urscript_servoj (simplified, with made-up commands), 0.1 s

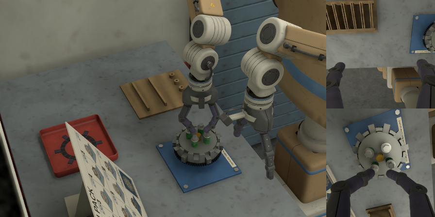R joints 116 -3 -117 93 -60 23 26, 369 -59 141, 0 0 -100, -94 33 1, 20, tips 0 -19 146, 0 18 146. L joints 131 21 -110 112 -71 32 -90, 346 172 249, 0 0 -100, 0 -100 0, 126, tips 0 75 146, 0 -74 147. Torso joints 501. Base. Camera 859 921 1128, -28 -71 -64, -92 39 -3
right: servoj([2.0228, -0.0497, -2.0489, 1.6289, -1.0444, 0.4034, 0.4496])
right: rq_move(215)
right: set_thumb([0.000, -0.019, 0.146])
right: set_index([0.000, 0.018, 0.146])
left: servoj([2.2781, 0.3633, -1.9180, 1.9599, -1.2455, 0.5552, -1.5662])
left: rq_move(0)
left: set_thumb([0.000, 0.075, 0.146])
left: set_index([0.000, -0.074, 0.147])
set_torso([0.501])
set_base([0.000, 0.000, 0.0000])

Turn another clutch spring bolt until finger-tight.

right: servoj([2.0223, -0.0791, -2.1185, 1.5743, -0.9837, 0.4296, 0.2896])
right: rq_move(226)
right: set_thumb([0.000, -0.014, 0.146])
right: set_index([0.000, 0.013, 0.146])
left: servoj([2.2776, 0.3640, -1.9176, 1.9617, -1.2451, 0.5543, -1.5648])
set_base([0.000, 0.000, 0.0001])
